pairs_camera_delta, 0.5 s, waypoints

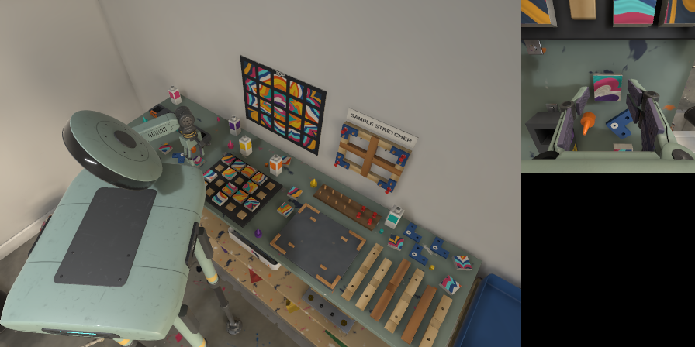R -307 -81 1535, 4 64 77, -64 60 -47, 62. Base. Camera 1162, -4 -64 -77

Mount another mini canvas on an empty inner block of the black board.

position x=+1 y=+12 z=+16 rotation rx=+0.0 ry=-0.1 rz=-0.1
